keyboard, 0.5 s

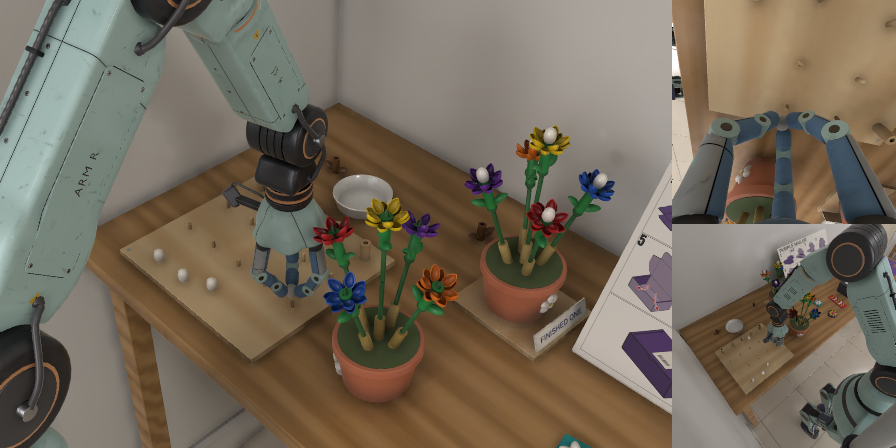R -47 820 857, 0 100 1, 87 -1 49, 10, tips 0 -14 146, 9 5 146, -12 6 146. Base. Camera 1658, 1 64 77, 100 -2 0

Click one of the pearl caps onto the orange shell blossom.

> d64 r91 w14 i3 j4 x10 middle 1 0 -1
